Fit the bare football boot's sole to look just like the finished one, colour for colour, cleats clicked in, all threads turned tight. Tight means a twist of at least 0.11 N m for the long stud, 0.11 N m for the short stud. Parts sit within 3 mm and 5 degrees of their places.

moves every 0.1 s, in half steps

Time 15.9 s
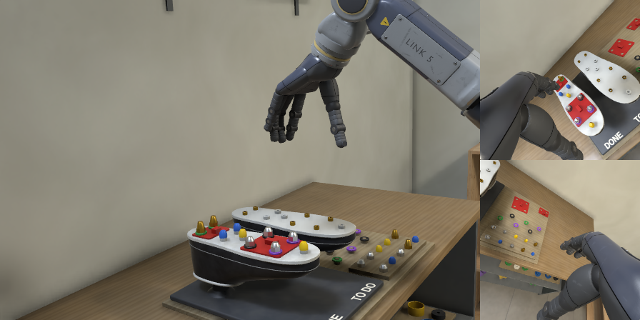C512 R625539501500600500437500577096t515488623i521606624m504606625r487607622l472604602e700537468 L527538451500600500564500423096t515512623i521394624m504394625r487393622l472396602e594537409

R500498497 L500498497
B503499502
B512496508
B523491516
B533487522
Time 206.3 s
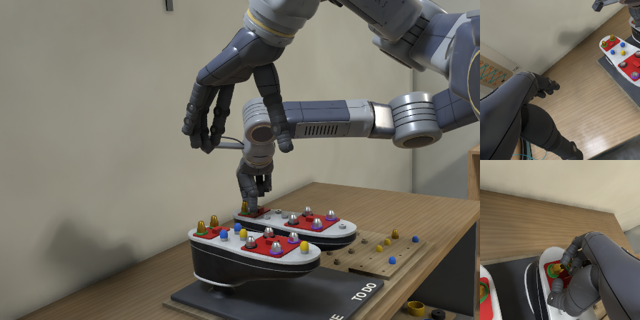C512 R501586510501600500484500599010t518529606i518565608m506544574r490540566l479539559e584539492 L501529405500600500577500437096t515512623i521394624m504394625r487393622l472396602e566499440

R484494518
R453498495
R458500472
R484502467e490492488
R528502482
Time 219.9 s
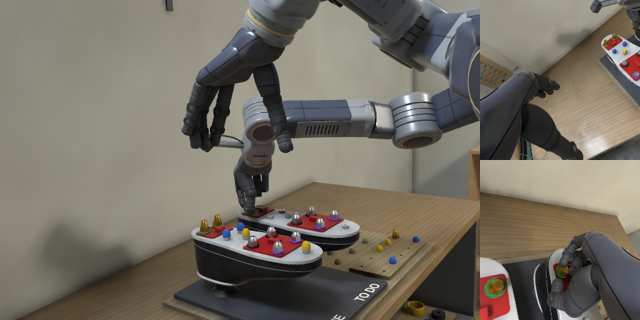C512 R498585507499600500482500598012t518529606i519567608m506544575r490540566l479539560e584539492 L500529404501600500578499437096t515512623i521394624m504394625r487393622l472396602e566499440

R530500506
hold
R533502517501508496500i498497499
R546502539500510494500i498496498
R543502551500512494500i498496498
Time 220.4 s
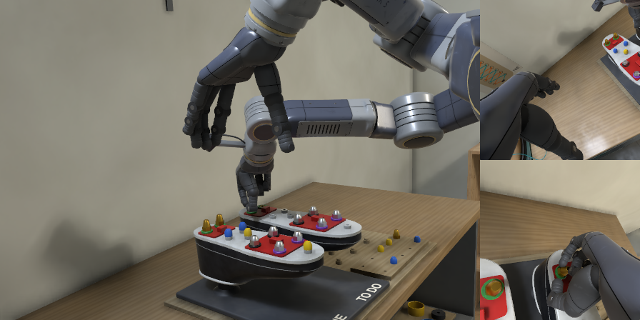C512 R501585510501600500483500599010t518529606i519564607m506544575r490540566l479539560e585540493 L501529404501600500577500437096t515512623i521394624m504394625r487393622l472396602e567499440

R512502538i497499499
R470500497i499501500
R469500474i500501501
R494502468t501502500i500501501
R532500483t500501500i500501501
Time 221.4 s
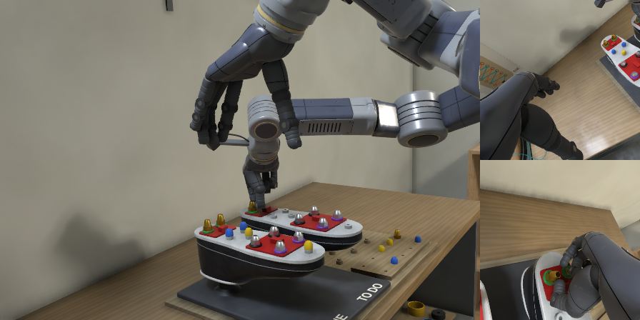C512 R502585513502600499487501599010t511529606i518565608m506544575r490540566l479539560e584539492 L503528405500600500577500437096t515512623i521394624m504394625r487393622l472396602e567499440

R465500470t504500500
R494500468t509500500e496500496
R538500486t502500500e529518527
R556498508e541522538
R547498529t499500500
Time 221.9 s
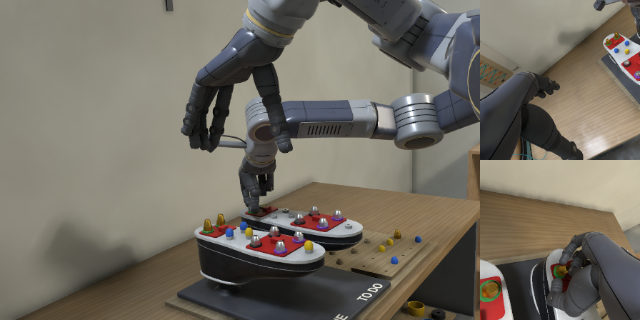C512 R503586510502600500486500599012t518529607i518567609m506544575r490540566l479539560e585540493 L500529404501600500577499437096t515512623i521394624m504394625r487393622l472396602e566499440

R524500533i499496498
R474494511i499499499
R453500489
R465502470
R499502469
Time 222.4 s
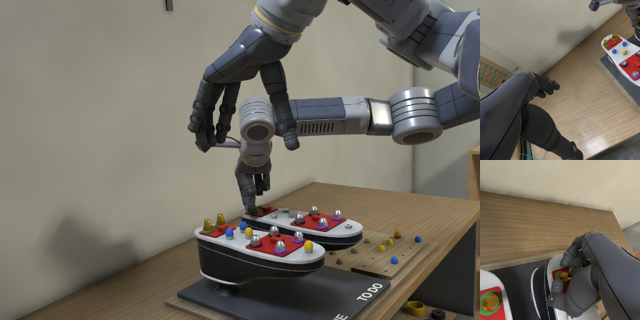C512 R499586510502600500487501599011t517529607i517565607m506544575r490540566l479539560e581537489 L502529405500600500577500437096t515512623i521394624m504394625r487393622l472396602e567499440

R539498484
R556496508
R547500529
R508500529i500498501
R467498513i500499500
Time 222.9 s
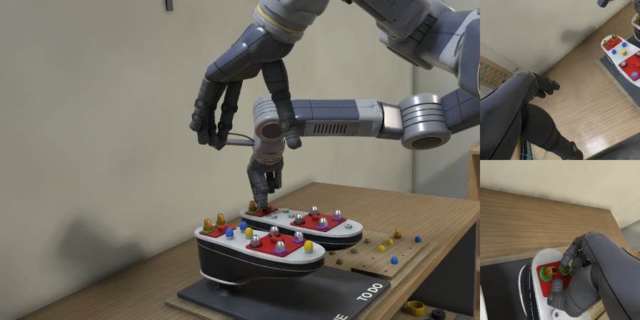C512 R505585514501600500487501599011t517529607i517565608m506544575r490540566l479539560e587541494 L503528405500600500577500437096t515512623i521394624m504394625r487393622l472396602e567499440

R449500488
R465500468
R494500468t507501500
R539500487e528516529
R556498508t500500499
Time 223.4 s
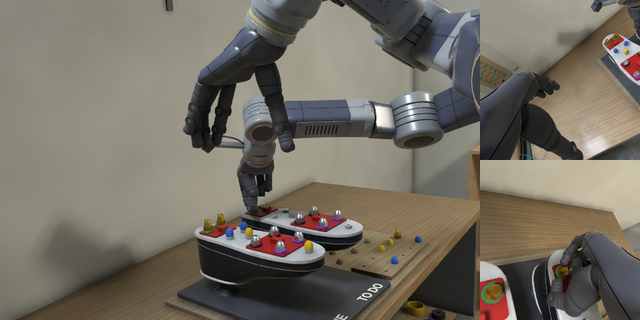C512 R501585509500600500485500599012t518529607i518569609m506544575r490540566l479539560e583539491 L501529404501600500577499437096t515512623i521394624m504394625r487393622l472396602e567499440

R546500526t499500500
R510496528
R467496513
R449500488
R465502468t503501500
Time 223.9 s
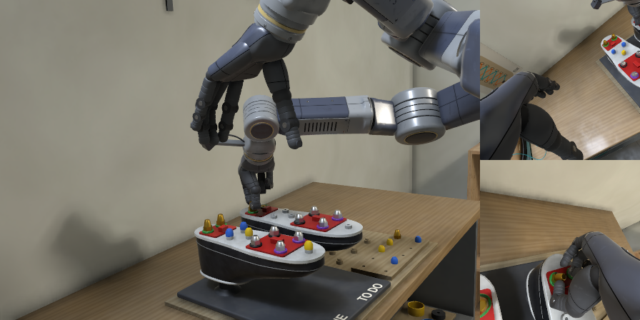C512 R500585511501600499486501599011t515528607i517565608m506544575r490540566l479539560e582538490 L503529405500600500577500437096t515512623i521394624m504394625r487393622l472396602e567499440

R499502469t505501499
R540498486t501500500
R557496509
R547500529
R510498528i500497499
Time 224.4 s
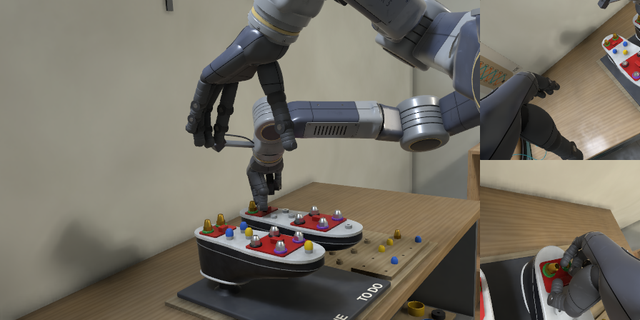C512 R506585512501600500487500599011t518529607i517565608m506544575r490540566l479539560e587542494 L502529405500600500577500437096t515512623i521394624m504394625r487393622l472396602e567499440

R465498511i500499500
R447500490
R465500470
R497500470t505502499e497498497
R540500486
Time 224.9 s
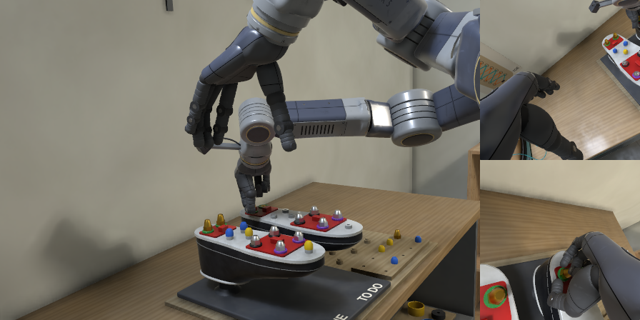C512 R500586508501600500486500599011t518529607i518566608m506544575r490540566l479539560e581538489 L501529404500600500577499437096t515512623i521394624m504394625r487393622l472396602e567499440

R556496508t500501500
R546500526
R508498527
R465498511
R447500490
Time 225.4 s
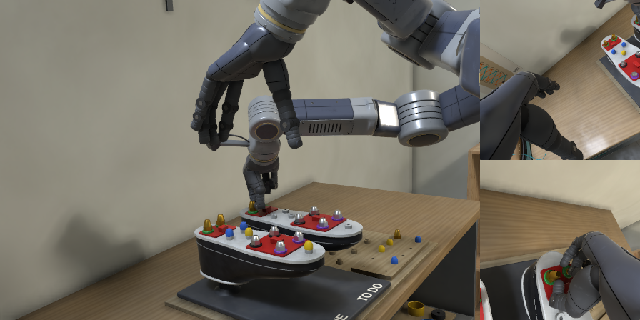C512 R502586513502600499487501599012t512528607i517565608m506544575r490540566l479539560e584539492 L503528405500600500577500437096t515512623i521394624m504394625r487393622l472396602e567499440

R465500470t503501499
R497498470t506501499
R540500486
R556498508t501500500
R545500528t499500500
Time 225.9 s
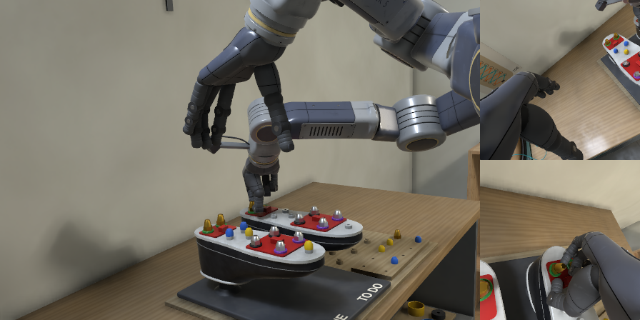C512 R505586510502600500486500599011t518529606i518566608m506544575r490540566l479539560e586541493 L501529405500600500577499437096t515512623i521394624m504394625r487393622l472396602e567499440

R508496527t499500500e499488507
R465498511
R449500491
R466500469
R496502466t507501500
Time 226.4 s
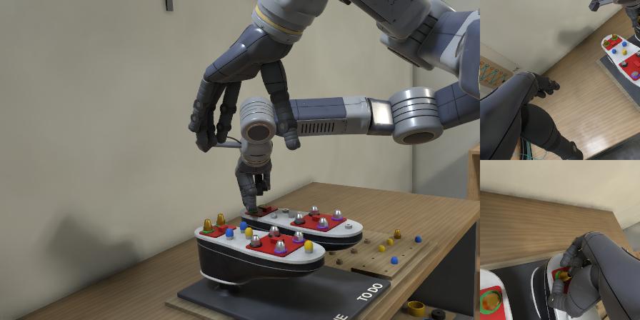C512 R499586509501600500486501599011t517528606i517565608m506544575r490540566l479539560e581537489 L502529405500600500577500437096t515512623i521394624m504394625r487393622l472396602e567499440

R538500486t502501500
R554496509
R545500528
R511498526
R467496513
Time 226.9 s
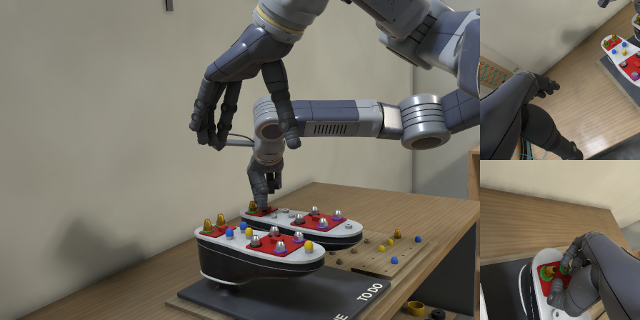C512 R505585513501600500487501599010t518529607i517565608m506544575r490540566l479539560e587541494 L503528405500600500577500437096t515512623i521394624m504394625r487393622l472396602e567499440

R449500494
R468500482
R491500483t508502499
R517502494t502501499
R524498500
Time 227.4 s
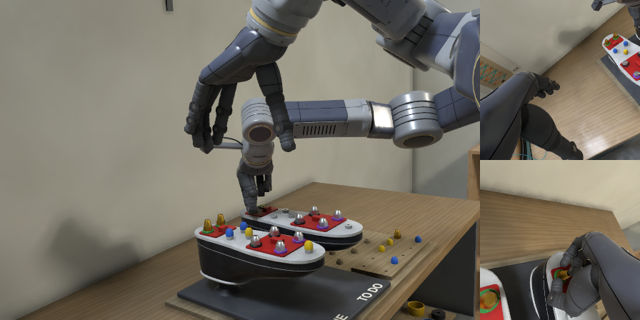C512 R501586511502600500487500599010t518529606i518565608m506544574r490540566l479539560e583539490 L501529405500600500577499437096t515512623i521394624m504394625r487393622l472396602e567499440

R520496502t499500500
hold
hold
hold
hold
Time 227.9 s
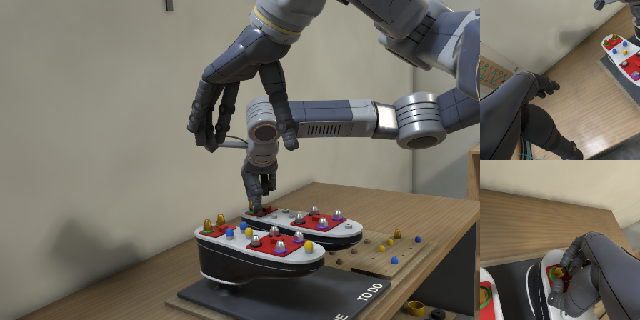C512 R502586511501600500487500599010t517529606i518565608m506544574r490540566l479539560e584540492 L502529405500600500577500437096t515512623i521394624m504394625r487393622l472396602e567499440

R497500500501456501500t500499500i500501500e533508533
R494500500500410503500
R499502501499394501500
R501502501500400500500e566514544
R500500500501436501500
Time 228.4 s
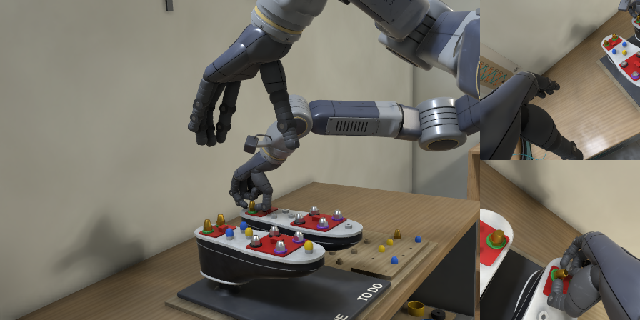C512 R501586512501600501422500563011t517528606i518566608m506544574r490540566l479539560e599544503 L503529405500600500577500437096t515512623i521394624m504394625r487393622l472396602e567499440

hold
hold
hold
hold
R503498500
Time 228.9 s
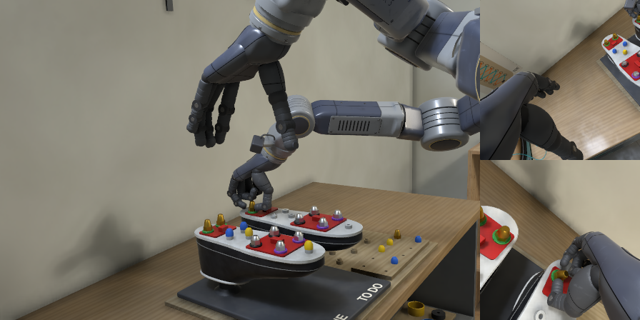C512 R501586511500600501419500559011t517528606i518566608m506544574r490540566l479539560e600544504 L502529405500600500577500437096t515512623i521394624m504394625r487393622l472396602e567499440

Rt500505500i500495500
hold
Ri500495500
Rt500498500i501495500
Ri501495500
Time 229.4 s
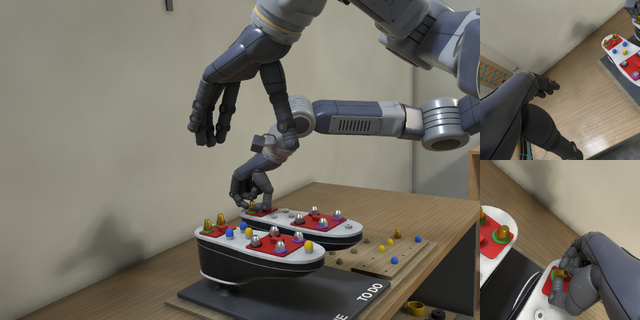C512 R501586511500600501419499559007t517530607i518559608m506544574r490540566l479539560e601544504 L502529405500600500577500437096t515512623i521394624m504394625r487393622l472396602e567499440

Ri501495500
Rt500500499i500499499
R503498497500498500500t501509496i501493495m500500498r500500499l500500499
Rt502517492i503487491m500500497r500500497l501500497
R503498497500500500500t503522489i504482487m500500497
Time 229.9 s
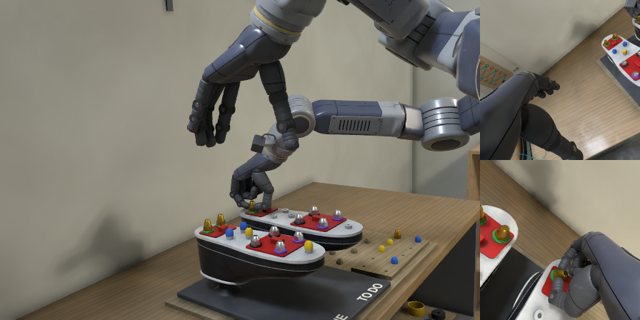C512 R501586511500600501419500559005t517531607i518558608m506544572r490540564l479539558e601544504 L502529405500600500577500437096t515512623i521394624m504394625r487393622l472396602e567499440

R501498499500518500500m500500497r500500497l501501497
R503500500499548499500t503521487i505479485m500500497r500500497l500500498
R504500498500574500500m500500497r500500497l500500498
R506500497500588500500m500500497r500500497l500500498
R506500497500590500500e428474448
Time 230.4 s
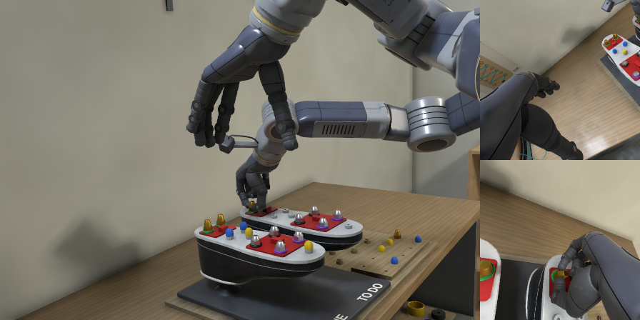C512 R501586511500600499464501593004t514532607i519558609m506544568r491540559l479540554e591543497 L502529405500600500577500437096t515512623i521394624m504394625r487393622l472396602e567499440

R504500496500584500500m500500497r500501497l500501498
R507500495501562501500
R507500495500530500500m500500497l500501498
Rt509520486r499501499
hold
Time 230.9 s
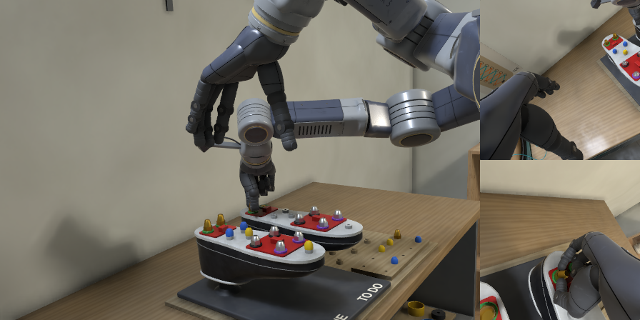C512 R501586511500600500499500600004t511533608i519559609m506544564r490541557l478541552e581538489 L502529405500600500577500437096t515512623i521394624m504394625r487393622l472396602e567499440

R507502495500502500500m500501499r499501499l500501499
hold
hold
R504498498500500500500t510521486i504478485r500502499
hold
hold
hold
R504498498t511521485
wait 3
Rt509516491i502484490
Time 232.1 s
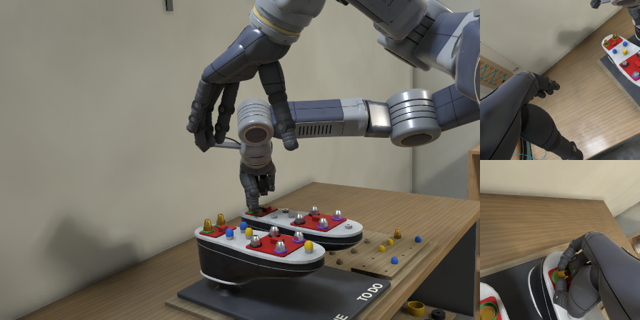C512 R501586511500600500499500600004t512533608i519558609m506545563r490543555l478542551e580538488 L502529405500600500577500437096t515512623i521394624m504394625r487393622l472396602e567499440

Rt503505498i501495498
Rt500499500i500501500
Rt499497500i499503500
Rt499496501i499504500
Rt500495500i499506500m500500501
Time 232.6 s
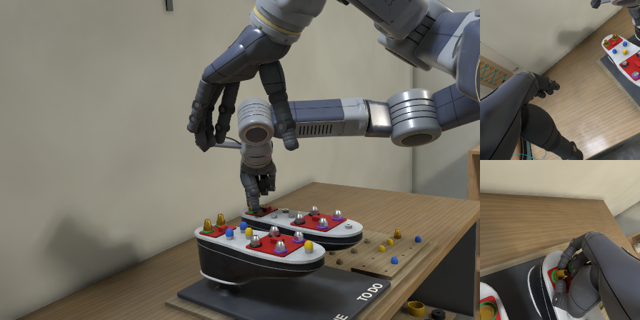C512 R501586511500600500500500600009t511529608i519561609m506545563r490543555l478542551e580538488 L502529405500600500577500437096t515512623i521394624m504394625r487393622l472396602e567499440

Rt503496499i499507499m500499505r500499502l500499501
Rt504498499m500498507r500498506l501498505
R501498499t504500499i499503499m500499507r500496506l500498504
Rt503500499i499500499m500500506r500499506l501498506
R504494498r500500504
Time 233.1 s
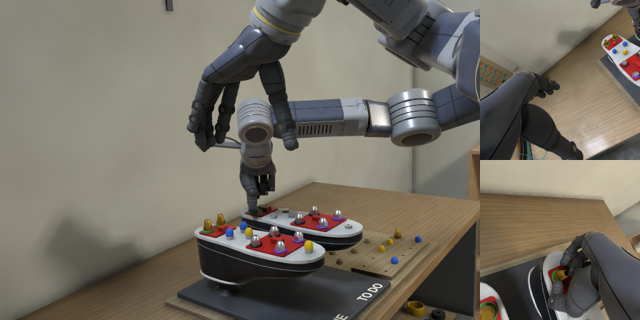C512 R501586511500600500500500600014t516527607i518567608m506543572r490540563l478539557e580538488 L502529405500600500577500437096t515512623i521394624m504394625r487393622l472396602e567499440

R517480502500498500500r500501503l501500504
R536468508500494500500m500500501r500500502l500500502
R569478523499490499500r500500502
R598494535499488499500
R612510540500486500500e607546563
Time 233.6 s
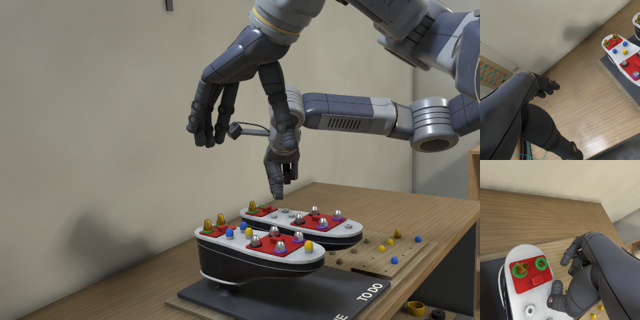C512 R518582517500600500492500600014t517526606i517567608m506543574r490541566l478539560e594544499 L502529405500600500577500437096t515512623i521394624m504394625r487393622l472396602e567499440

R612522540500484500500
R611528539499484499500
R609532538499484499500e621544519
R609536538501484499500e623540507
R609540538501486499500e624536495
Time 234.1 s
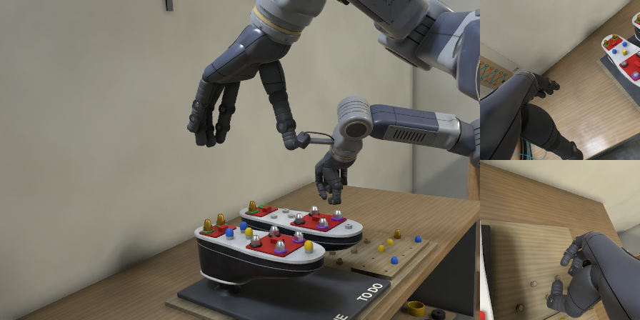C512 R548591528500600500476500597014t517526606i517567608m506543574r490541566l478539560e627556507 L502529405500600500577500437096t515512623i521394624m504394625r487393622l472396602e567499440

R608542539500486500500e622534482
R608544539500486500500e619530468
R606548538499486499500e614526455
R604550538499484499500e605518450
R599552534500486500500e595510449
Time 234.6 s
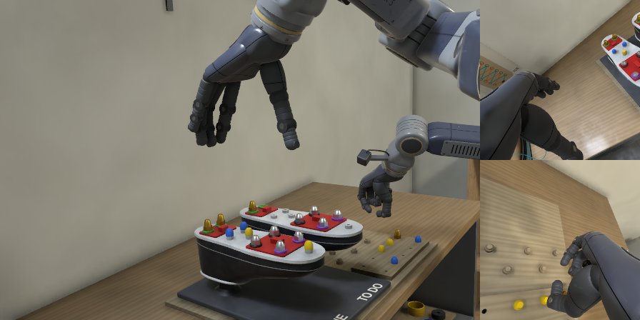C512 R576604539500600500463500593014t517526606i517567608m506543574r490541566l478539560e660564498 L503529405500600500577500437096t515512623i521394624m504394625r487393622l472396602e567499440

R589550530501488499500
R565546521500492500500
R542536514500496500500
R519520506
hold
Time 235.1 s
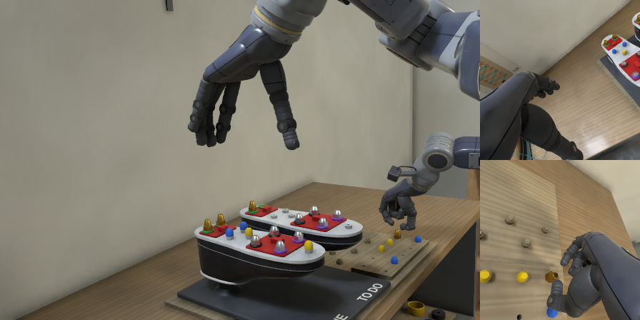C512 R589614544500600500458500591014t517526606i517567608m506543574r490541566l478539560e673565488 L502529405500600500577500437096t515512623i521394624m504394625r487393622l472396602e567499440

hold
hold
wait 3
R498496496
hold
R500498497
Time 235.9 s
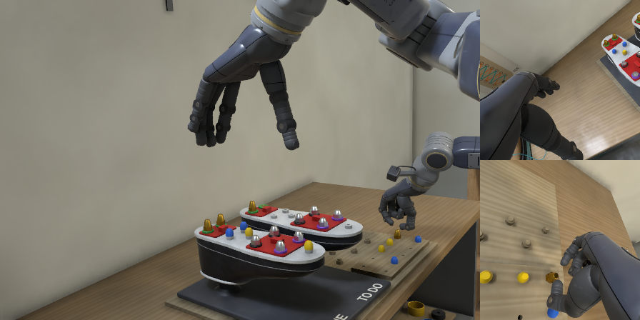C512 R589613544500600500458500591014t517526606i517567608m506543574r490541566l478539560e673565488 L502529405500600500577500437096t515512623i521394624m504394625r487393622l472396602e567499440

hold
hold
R501506496
R501518496
R501524496
R503524497
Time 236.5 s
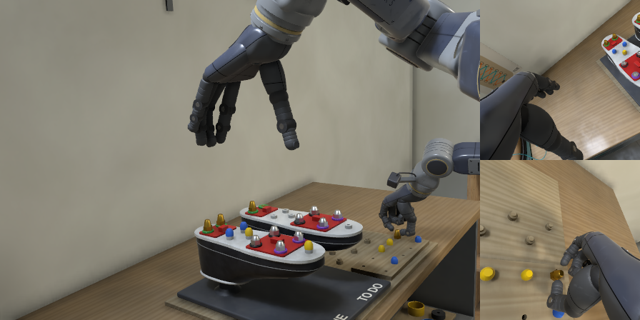C512 R589618543500600500458500591014t517526606i517567608m506543574r490541566l478539560e672567487 L502529405500600500577500437096t515512623i521394624m504394625r487393622l472396602e567499440

R501518499
R500510497
R500506497
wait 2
Rt501501500
Rt501505500i501495500
